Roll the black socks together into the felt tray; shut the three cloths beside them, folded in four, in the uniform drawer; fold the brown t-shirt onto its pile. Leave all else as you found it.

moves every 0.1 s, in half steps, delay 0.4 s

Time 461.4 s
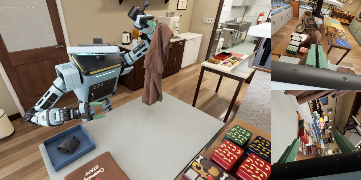C531 R453642431598496518496400499087e330670446 L534532492563526427424500435004e539570573

hold
hold
hold
hold
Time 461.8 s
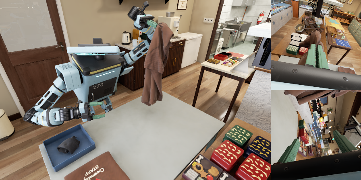C531 R453642431598496518496400499087e330670446 L534532492563526427424500435004e539570573

hold
hold
hold
hold
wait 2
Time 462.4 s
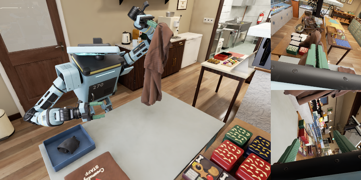C531 R453642431598496518496400499087e330670446 L534532492563526427424500435004e539570573

hold
hold
R504494502506498502500 L500502498500506500500
R508488505512496507500 L498506496500510500500
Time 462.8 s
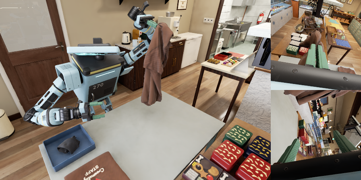C531 R453642431598496518496400499087e330670446 L534532492563526427424500435004e539570573

R512482505515496509500 L500508496500514500500
R512478505517496509497 L500508494498516500500
R514476507519496509500 L500512494498518500500
R515474509521494510500 L498512494500522500500
R517470509523494512500 L498512494500524500500
